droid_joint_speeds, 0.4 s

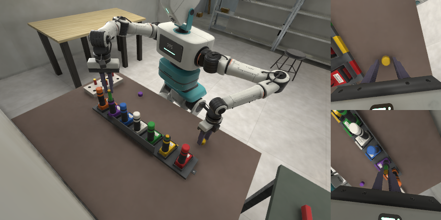R joints 106 -3 -93 47 -76 98 -8, 548 14 213, 0 0 -100, 85 -52 0, 16. L joints 74 110 -91 132 -97 75 -69, 238 449 27, -1 0 -100, -100 2 1, 50. Torso joints 300. Base. Camera 779 674 747, -50 -51 -70, -77 63 9

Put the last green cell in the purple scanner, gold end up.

[-0.03, -0.01, -0.01, -0.02, 0.00, -0.01, -0.02, 1.00, -0.03, -0.02, -0.04, -0.01, -0.04, -0.05, 0.01, 0.61, 0.000, 0.000, 0.000, 0.000]
